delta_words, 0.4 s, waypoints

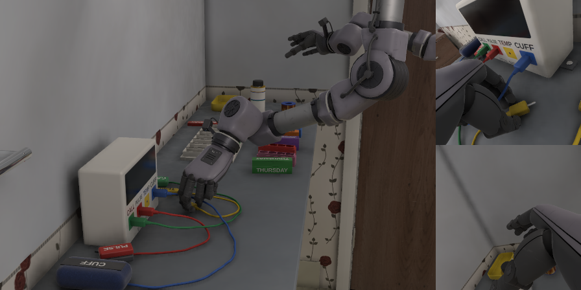R 231 280 1883, -86 42 30, 22 -23 95, 96, tips 15 -12 123, 26 105 124, 5 106 125, -16 106 122, -40 102 103. L -58 524 1209, -17 98 7, 60 5 79, 20, tips 15 -29 125, 22 -65 126, 5 -63 125, -11 -40 66, -27 -37 59. Base. Camera 541, 0 31 95, 100 1 0

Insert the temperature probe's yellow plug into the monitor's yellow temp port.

R right 0 L right 0 close 20t500495500i499508500m500508500r500500499l500500500 B500500500
